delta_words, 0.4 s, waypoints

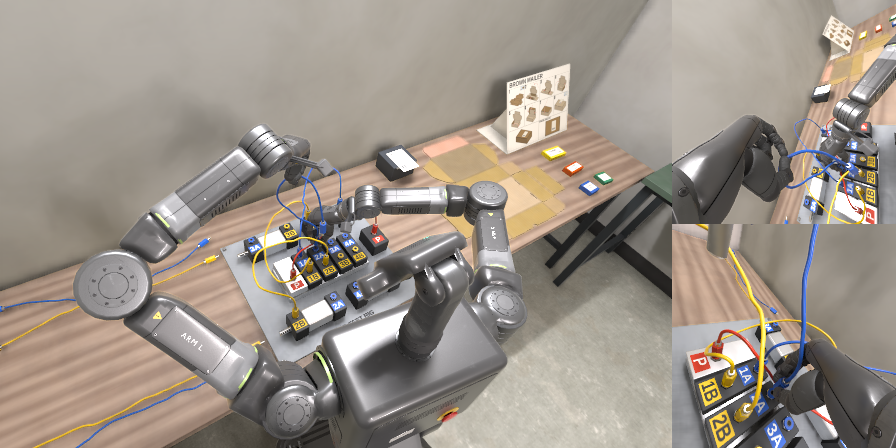R 32 945 735, -14 98 -12, -92 -8 39, 6, tips 14 33 124, 24 52 125, 5 57 125, -10 43 56, -22 41 51. L -24 620 659, 5 98 18, -27 19 -94, 0, tips 18 -39 107, 20 -52 109, 7 -45 63, -10 -43 56, -22 -42 51. Base. Camera 1863, 7 76 64, 100 -10 0

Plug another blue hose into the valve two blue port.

R right 1 down 8 tipaway 0 close 6t502522492i497490496m500491495r500500500l501499501 L right 0t500492495i501509494m500500501r500501500l500500500 B500500500
